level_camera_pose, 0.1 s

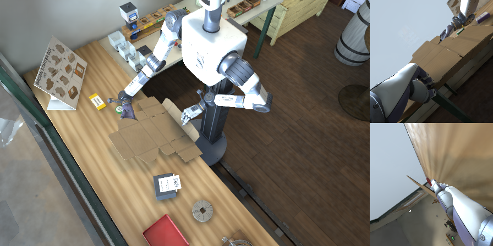R -317 1315 806, 38 -67 -64, -2 69 -72, 28, tips 56 104 74, 26 141 101, 5 154 102, -17 142 101, -40 121 87. L 20 1413 855, -36 90 -25, 82 43 37, 0, tips 15 -37 123, 20 -52 125, 4 -50 125, -13 -46 121, -29 -87 110. Base. Camera 2244, 1 86 51, 100 -2 0
R421829452538433436498569428028t500500500i500500500m500500500r500500500l500500500 L505853464464590475582543537000t500500500i500500500m500500500r500500500l500500500 B500500500

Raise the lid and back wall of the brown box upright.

R421828452544433440495565424029t499501500i500503496m500499500r499503496l500502497 L504851463472594481585534540000t501483493i500511496m500505497l501497499
